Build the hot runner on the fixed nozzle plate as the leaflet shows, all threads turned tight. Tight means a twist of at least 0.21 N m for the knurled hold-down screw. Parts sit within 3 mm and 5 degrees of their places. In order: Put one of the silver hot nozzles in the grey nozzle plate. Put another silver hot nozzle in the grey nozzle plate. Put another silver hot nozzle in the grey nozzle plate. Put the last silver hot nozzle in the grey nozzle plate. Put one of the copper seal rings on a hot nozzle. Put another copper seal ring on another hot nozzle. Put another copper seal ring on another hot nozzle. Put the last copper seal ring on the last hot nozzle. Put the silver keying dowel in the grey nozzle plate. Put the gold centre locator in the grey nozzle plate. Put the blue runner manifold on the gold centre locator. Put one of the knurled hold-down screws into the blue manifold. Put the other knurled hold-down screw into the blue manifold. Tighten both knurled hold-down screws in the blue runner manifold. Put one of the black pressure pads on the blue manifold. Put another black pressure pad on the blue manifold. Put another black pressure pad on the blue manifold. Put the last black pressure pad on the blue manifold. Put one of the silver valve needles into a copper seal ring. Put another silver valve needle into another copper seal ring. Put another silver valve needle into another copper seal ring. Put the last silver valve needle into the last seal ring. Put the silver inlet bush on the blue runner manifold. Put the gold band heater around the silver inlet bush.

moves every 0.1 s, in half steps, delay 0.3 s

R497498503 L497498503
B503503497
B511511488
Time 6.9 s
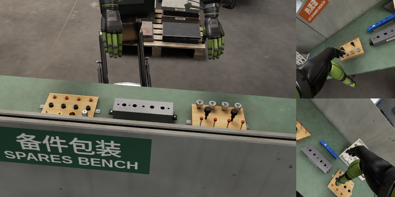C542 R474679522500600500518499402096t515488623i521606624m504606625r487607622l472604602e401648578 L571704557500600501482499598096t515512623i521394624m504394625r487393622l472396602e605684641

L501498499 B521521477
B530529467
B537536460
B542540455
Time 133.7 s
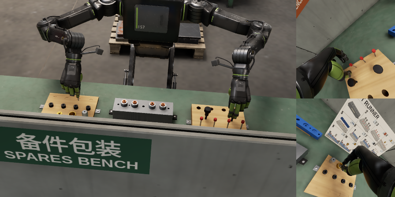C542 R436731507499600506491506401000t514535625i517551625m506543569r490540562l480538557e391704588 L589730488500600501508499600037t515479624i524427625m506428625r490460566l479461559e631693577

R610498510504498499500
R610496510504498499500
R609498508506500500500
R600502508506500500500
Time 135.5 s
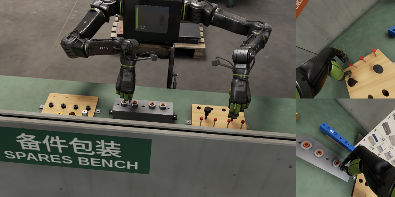C542 R487738511499599514492514401000t514535625i517551625m506543569r490540562l480538557e423708562 L590730488500600501508499600037t515479624i524427625m506428625r490460566l479461559e631693577

hold
R499498501
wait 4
R498500504492500499500e493498504
R500504506483500499500
R497506505480500499500
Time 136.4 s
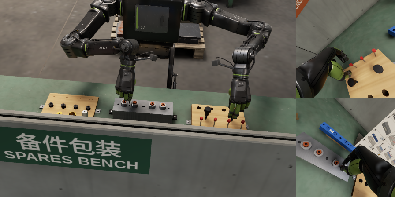C542 R487739511499599514491514401000t514535625i517551625m506543569r490540562l480538557e423708562 L590730488500600501508499600037t515479624i524427625m506428625r490460566l479461559e631693577

R497508505486500499500
R498506504492500499500
hold
R499500501
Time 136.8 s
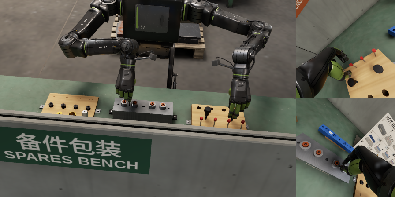C542 R487740511500600504491504400000t514535625i517551625m506543569r490540562l480538557e420709563 L590730488500600501508499600037t515479624i524427625m506428625r490460566l479461559e631693577

R499500501
R499502501
R499504501
hold
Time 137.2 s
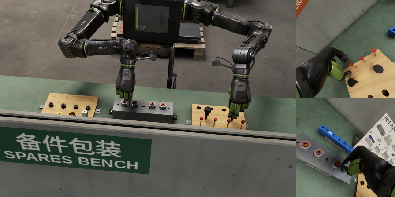C542 R487741511500600501491501400000t514535625i517551625m506543569r490540562l480538557e419710564 L590731488500600501508499600037t515479624i524427625m506428625r490460566l479461559e631693577

hold
hold
R498502504
R497508503
R497508503
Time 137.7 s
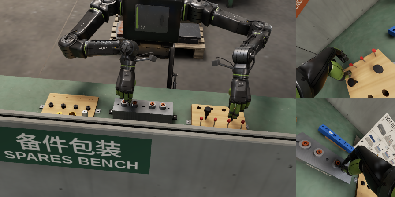C542 R487742511500600501491501400000t514535625i517551625m506543569r490540562l480538557e419711564 L590730488500600501508499600037t515479624i524427625m506428625r490460566l479461559e631693577

R499506501
hold
hold
hold
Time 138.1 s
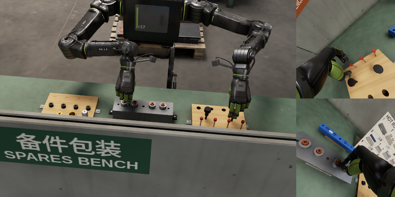C542 R487743511500600501491501400000t514535625i517551625m506543569r490540562l480538557e419711565 L590730488500600501508499600037t515479624i524427625m506428625r490460566l479461559e631693577

Rt500504499i500498499l500499500
Rt500499500i500501500l500500501
Rt500498500i500502501l500501500
Rt500496500i499505501l500501500
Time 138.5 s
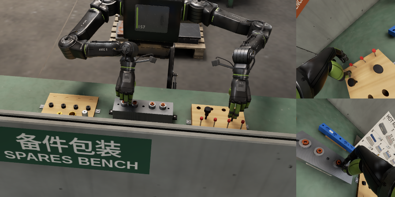C542 R487744511500600501491501400000t514535625i517551625m506543569r490540562l480538557e419712565 L590730488500600501508499600037t515479624i524427625m506428625r490460566l479461559e631693577

Rt501494500i498514501m500500501r500500501
Rt501495499i498517500m500500503r500500502l500500502
Rt501499499i499509499m500500504
Rt500504500i500502499m500500502r500500502
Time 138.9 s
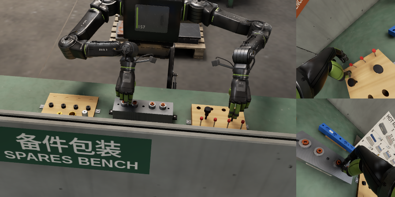C542 R487744511500600501491501400001t514532625i517551626m506543569r490540562l479538557e419712565 L590730488500600501508499600037t515479624i524427625m506428625r490460566l479461559e631693577

Ri500497500m500500502r500500502
Rl500501501
Rt500502500
hold
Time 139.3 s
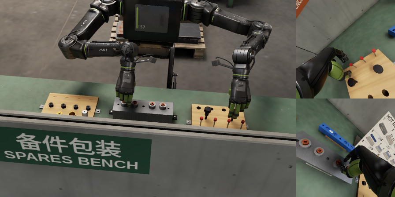C542 R487744511500600501491501400009t515530624i515563625m506543573r490540564l479538559e419712565 L589730488500600501508499600037t515479624i524427625m506428625r490460566l479461559e631693577

R499490501
R499478501
R500470503
R498468504
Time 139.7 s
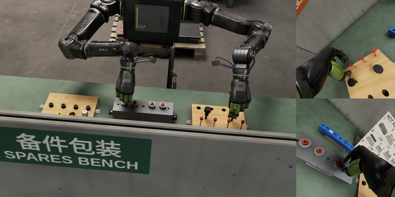C542 R487744511500600501491501400005t515532625i515561626m506543574r490540566l479539559e419712565 L590730488500600501508499600037t515479624i524427625m506428625r490460566l479461559e631693577

R497474503
hold
hold
hold
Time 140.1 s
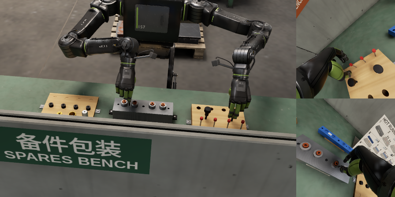C542 R487738511500600501491501400005t515532625i515561626m506543574r490540566l479539560e420709564 L590730488500600501508499600037t515479624i524427625m506428625r490460566l479461559e631693577

Rt500499500i500502500m500500501
Rt500490502i500513502m499501512
Rt500474502i503528502m498512533
Rt500462500i505536500m498539547
Rt500465497i505530497m500559538
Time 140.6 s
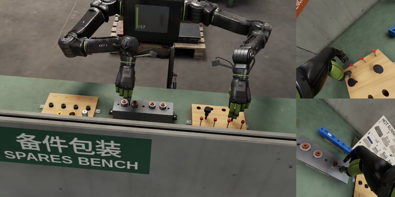C542 R487737511500600501491501400006t515532625i515562626m506543575r490540566l479539560e420709563 L590730488500600501508499600037t515479624i524427625m506428625r490460566l479461559e631693577

Ri506519496m502546518
Rm502529503
Rm501511499
hold
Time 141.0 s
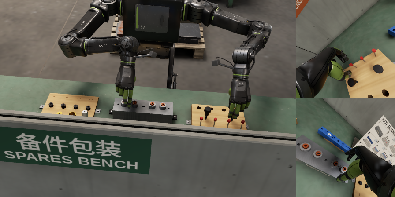C542 R487737511500600501491501400086t515493625i520600626m505588625r490540566l479539560e420709563 L590730488500600501508499600037t515479624i524427625m506428625r490460566l479461559e631693577

Rt500506501i501498500m500496500
R490498501t500516501i500489500m500487500
R476498500
R451498498t500512500i500494499m500488500
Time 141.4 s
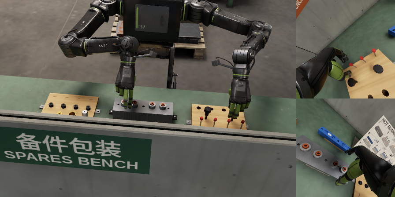C542 R487737511500600501491501400096t515488623i523603625m506606625r490540566l479539560e420709563 L590730488500600501508499600037t515479624i524427625m506428625r490460566l479461559e631693577

R427498495t500512500i501493499m500488500e444492533
R408498493t500514500i501489500m500488500
R400496492t500507500i500489500m500488500
R396498494t500504500i500490500m500495500
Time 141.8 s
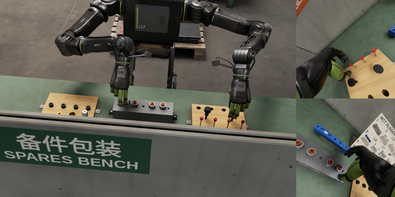C542 R480737511500600501491501400072t515505624i523592626m506591625r490540566l479539560e416709566 L590731488500600501508499600037t515479624i524427625m506428625r490460566l479461559e631693577

R394498492t500502500i500495500m500495500
R394498492497500500500i500496500m500498500
R394498492m500498500
R393498491e461486550
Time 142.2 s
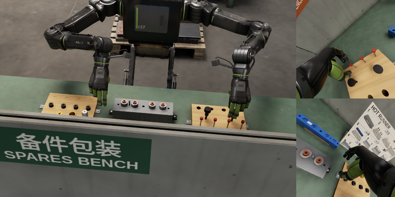C542 R461737509500600501492501400050t515515624i524580626m506578625r490540566l479539560e401707577 L589730488500600500508500600037t515479624i524427625m506428625r490460566l479461559e631693577

R394500492t500503500i500498500m500498500e464484550
R394498492t500501500i500499500m500500501
R397500492i500500499m500500501
R415516495i500501500m500501500
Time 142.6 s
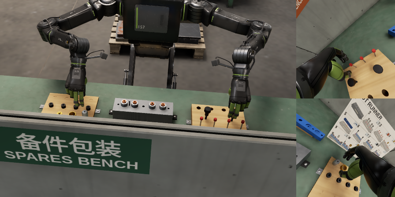C542 R434737506500600500492500400045t515517624i524576626m506576625r490540566l479539560e391706589 L589730488500600501508499600037t515479624i524427625m506428625r490460566l479461559e631693577

R441534496
R467546499
R489548499
R499540501499500501500
